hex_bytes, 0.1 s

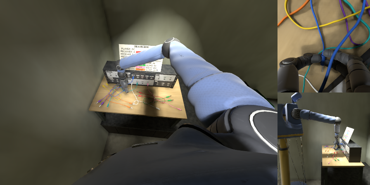R -150 855 675, 2 100 4, -48 -2 88, 4, tips 0 -17 157, 15 8 159, -15 12 159. Head -19 53. Camera 858, 1 80 60, 100 -1 0

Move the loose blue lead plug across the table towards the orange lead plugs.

8107FE7CD800800800FFF800800800800800800800800800800800
